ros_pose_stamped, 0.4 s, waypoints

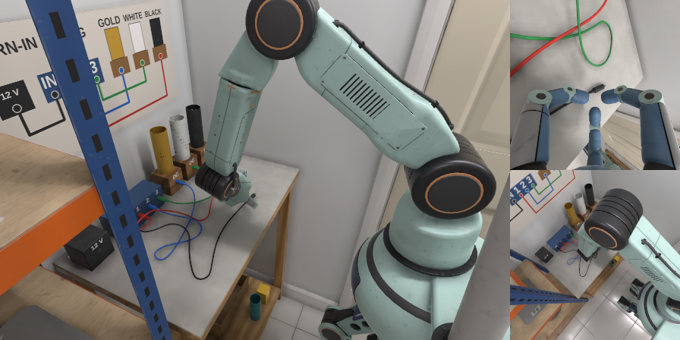R 423 -94 50, 12 -69 -71, -79 -50 35, 21, tips 0 -18 133, 16 9 133, -16 9 133. Base. Camera 92 530 627, 35 -74 -57, -91 -42 0
pose: {position: {x: 0.4227, y: -0.0945, z: 0.0497}, orientation: {x: 0.837, y: -0.393, z: 0.217, w: 0.311}}
gripper: {position: 0.0206}
thumb: {thumb_x: 0.0000, thumb_y: -0.0182, thumb_z: 0.1328}
index: {index_x: 0.0159, index_y: 0.0093, index_z: 0.1328}
middle: {middle_x: -0.0159, middle_y: 0.0092, middle_z: 0.1326}
base: {forward: 0.0000, left: 0.0000, turn_left: 0.000}

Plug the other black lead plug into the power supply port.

pose: {position: {x: 0.4155, y: -0.0914, z: 0.0403}, orientation: {x: 0.814, y: -0.471, z: 0.168, w: 0.295}}
gripper: {position: 0.0203}
index: {index_x: 0.0160, index_y: 0.0088, index_z: 0.1329}
middle: {middle_x: -0.0161, middle_y: 0.0092, middle_z: 0.1325}
